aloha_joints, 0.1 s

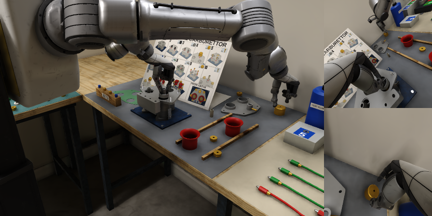R joints 72 59 -104 70 56 -35 81, 795 -486 55, 0 0 -100, 91 -41 0, 35, tips 13 16 134, 17 86 136, 7 47 80, -11 44 71. L joints 82 20 -93 124 35 -84 104, 464 -144 134, 0 0 -100, -91 42 0, 1, tips 17 -39 134, 17 -62 135, 7 -49 68, -11 -47 60. Torso joints 759. Base. Camera -285 -764 537, 68 58 -45, 64 -77 -2
[1.435, 0.354, -1.630, 2.163, 0.618, -1.458, 1.816, 0.01, 0.017, -0.039, 0.134, 0.017, -0.062, 0.135, 0.007, -0.049, 0.068, -0.011, -0.047, 0.060, 1.260, 1.038, -1.820, 1.222, 0.976, -0.610, 1.412, 0.33, 0.013, 0.016, 0.134, 0.017, 0.086, 0.136, 0.007, 0.047, 0.080, -0.011, 0.044, 0.071, 0.759, 0.000, 0.000, 0.000]

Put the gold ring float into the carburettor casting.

[1.435, 0.355, -1.630, 2.163, 0.617, -1.457, 1.815, 0.00, 0.021, -0.067, 0.121, 0.023, -0.035, 0.121, 0.007, -0.049, 0.068, -0.011, -0.047, 0.060, 1.260, 1.038, -1.820, 1.221, 0.977, -0.609, 1.412, 0.33, 0.013, 0.015, 0.134, 0.017, 0.086, 0.136, 0.007, 0.047, 0.079, -0.011, 0.043, 0.071, 0.759, 0.000, 0.000, 0.000]
